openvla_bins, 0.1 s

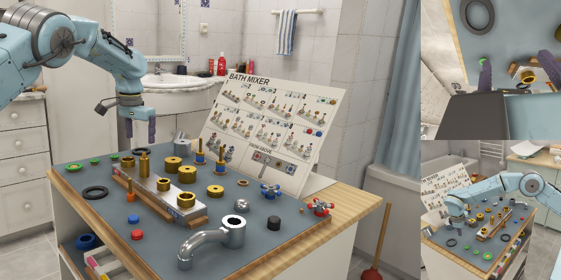R -232 -17 961, -4 95 30, 86 19 -47, 72. Base. Camera 1179, 4 -95 -30

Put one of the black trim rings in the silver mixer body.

127 130 142 129 125 127 255 128 128 128
